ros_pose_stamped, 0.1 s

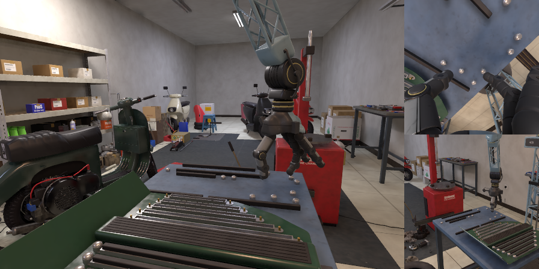R 391 -215 902, 1 0 -100, -89 -45 0, 68, tips 0 -54 176, 30 124 158, 0 37 178, -30 125 157. Camera 524 501 1142, 14 -97 -18, -99 -13 -2
pose: {position: {x: 0.3914, y: -0.2145, z: 0.9019}, orientation: {x: -0.853, y: 0.523, z: -0.003, w: 0.001}}
gripper: {position: 0.0677}
thumb: {thumb_x: 0.0000, thumb_y: -0.0541, thumb_z: 0.1760}
index: {index_x: 0.0303, index_y: 0.1238, index_z: 0.1579}
middle: {middle_x: 0.0000, middle_y: 0.0369, middle_z: 0.1784}
ring: {ring_x: -0.0303, ring_y: 0.1248, ring_z: 0.1570}

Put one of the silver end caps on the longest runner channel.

pose: {position: {x: 0.3482, y: -0.2348, z: 0.8943}, orientation: {x: -0.802, y: 0.597, z: -0.001, w: 0.001}}
gripper: {position: 0.0496}
thumb: {thumb_x: 0.0000, thumb_y: -0.0446, thumb_z: 0.1760}
index: {index_x: 0.0303, index_y: 0.1245, index_z: 0.1577}
middle: {middle_x: 0.0000, middle_y: 0.0249, middle_z: 0.1784}
ring: {ring_x: -0.0303, ring_y: 0.1242, ring_z: 0.1567}
